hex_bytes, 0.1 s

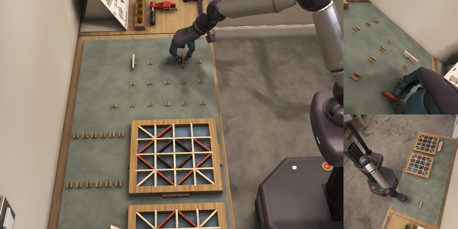R 19 1216 1296, -4 100 0, -100 -4 -3, 12, tips 15 33 124, 24 60 125, 6 61 125, -10 40 66, -22 39 60. Base. Camera 1254, -1 77 64, 100 2 0

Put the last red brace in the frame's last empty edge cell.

7FB80080A800800800F58800800800800800800800800800800800800800800800800800800
